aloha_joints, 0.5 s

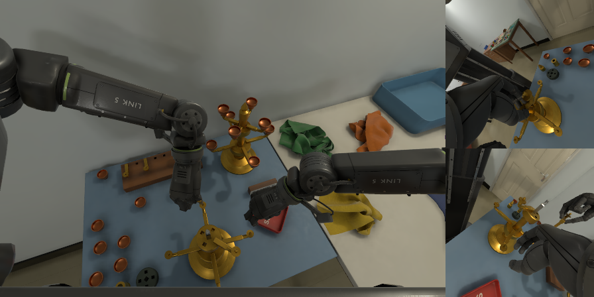R joints 76 56 -113 129 -95 38 140, 294 -100 182, 0 0 -100, -26 97 0, 20, tips 13 23 105, 20 56 105, 5 56 106, -8 34 55, -18 33 50. L joints 101 26 -121 112 -52 73 53, 320 81 255, -2 -13 -99, 97 -23 1, 7, tips 13 -27 104, 21 -48 106, 6 -47 105, -9 -36 47, -18 -35 43. Torso joints 871. Base. Head 0 54. Camera 127 0 731, 58 0 -81, 0 -100 0
[1.762, 0.456, -2.115, 1.963, -0.915, 1.278, 0.925, 0.09, 0.013, -0.027, 0.104, 0.021, -0.048, 0.106, 0.006, -0.047, 0.105, -0.009, -0.036, 0.047, -0.018, -0.035, 0.043, 1.333, 0.978, -1.968, 2.253, -1.652, 0.661, 2.436, 0.25, 0.013, 0.023, 0.105, 0.020, 0.056, 0.105, 0.005, 0.056, 0.106, -0.008, 0.034, 0.055, -0.018, 0.033, 0.050, 0.871, 0.000, 0.000, 0.000, 0.001, 0.950]

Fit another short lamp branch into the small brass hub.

[1.810, 0.288, -2.182, 2.095, -0.942, 1.209, 0.870, 0.00, 0.014, -0.039, 0.100, 0.019, -0.041, 0.104, 0.005, -0.042, 0.103, -0.009, -0.036, 0.046, -0.018, -0.035, 0.043, 1.331, 0.975, -1.969, 2.248, -1.653, 0.658, 2.434, 0.26, 0.013, 0.023, 0.105, 0.020, 0.056, 0.105, 0.005, 0.056, 0.105, -0.008, 0.034, 0.055, -0.018, 0.033, 0.050, 0.872, 0.000, 0.000, 0.000, 0.003, 0.949]
